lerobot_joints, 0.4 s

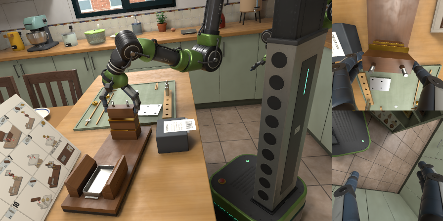R joints 3 -53 126 0 -88 0, 151 -223 856, 42 -2 -91, 91 -4 42, 126, tips 0 -75 146, 12 74 147, -12 74 147. L joints 87 8 109 27 -86 141, 156 680 1009, -1 0 -100, 74 67 0, 99, tips 0 59 145, 12 -57 146, -12 -57 147. Torso joints 737. Base. Camera -565 978 1386, 73 -50 -47, -61 -78 -11
{"right_j1.pos": 2.7, "right_j2.pos": -52.8, "right_j3.pos": 126.1, "right_j4.pos": 0.0, "right_j5.pos": -88.5, "right_j6.pos": 0.2, "right_grip.pos": 100, "right_thumb_x.pos": 0.0, "right_thumb_y.pos": -74.9, "right_thumb_z.pos": 145.6, "right_index_x.pos": 11.5, "right_index_y.pos": 73.7, "right_index_z.pos": 146.7, "right_middle_x.pos": -11.5, "right_middle_y.pos": 73.7, "right_middle_z.pos": 146.7, "left_j1.pos": 86.6, "left_j2.pos": 7.8, "left_j3.pos": 109.0, "left_j4.pos": 26.5, "left_j5.pos": -86.1, "left_j6.pos": 141.0, "left_grip.pos": 79, "left_thumb_x.pos": 0.0, "left_thumb_y.pos": 59.0, "left_thumb_z.pos": 145.3, "left_index_x.pos": 11.5, "left_index_y.pos": -57.3, "left_index_z.pos": 146.2, "left_middle_x.pos": -11.5, "left_middle_y.pos": -57.4, "left_middle_z.pos": 146.5, "t1.pos": 737.5, "forward.pos": 0.0, "left.pos": 0.0, "turn_left.pos": 0.0}

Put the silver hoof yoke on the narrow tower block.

{"right_j1.pos": 2.5, "right_j2.pos": -52.8, "right_j3.pos": 126.1, "right_j4.pos": 0.0, "right_j5.pos": -88.5, "right_j6.pos": 0.3, "right_grip.pos": 100, "right_thumb_x.pos": 0.0, "right_thumb_y.pos": -74.8, "right_thumb_z.pos": 145.6, "right_index_x.pos": 11.5, "right_index_y.pos": 73.6, "right_index_z.pos": 146.8, "right_middle_x.pos": -11.5, "right_middle_y.pos": 73.6, "right_middle_z.pos": 146.8, "left_j1.pos": 86.6, "left_j2.pos": 10.3, "left_j3.pos": 113.0, "left_j4.pos": 26.7, "left_j5.pos": -92.3, "left_j6.pos": 143.6, "left_grip.pos": 93, "left_thumb_x.pos": 0.0, "left_thumb_y.pos": 67.8, "left_thumb_z.pos": 145.4, "left_index_x.pos": 11.5, "left_index_y.pos": -67.3, "left_index_z.pos": 146.2, "left_middle_x.pos": -11.5, "left_middle_y.pos": -66.4, "left_middle_z.pos": 146.5, "t1.pos": 737.5, "forward.pos": -0.1, "left.pos": 0.2, "turn_left.pos": 0.0}
